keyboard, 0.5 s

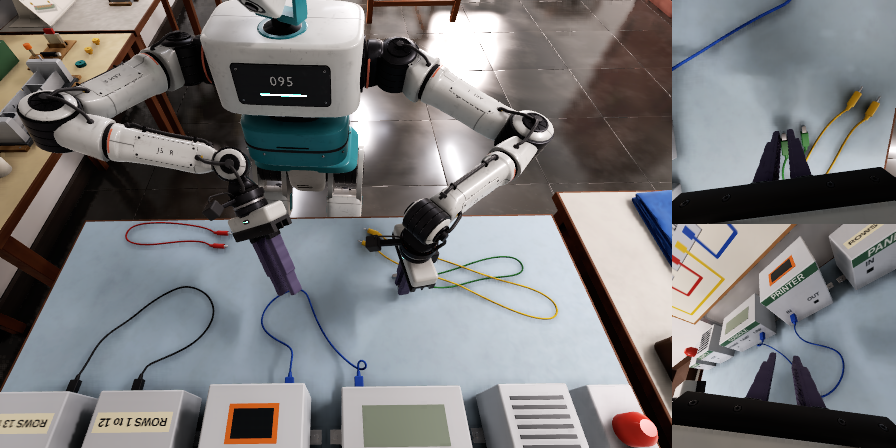R -102 624 283, 37 66 -65, -73 64 24, 30. L 146 725 331, 0 100 1, -19 -1 98, 13. Base. Camera 1544, -1 82 57, 100 1 0

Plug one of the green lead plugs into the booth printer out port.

L> a95 r47 s40 i18 q24 j8 x13
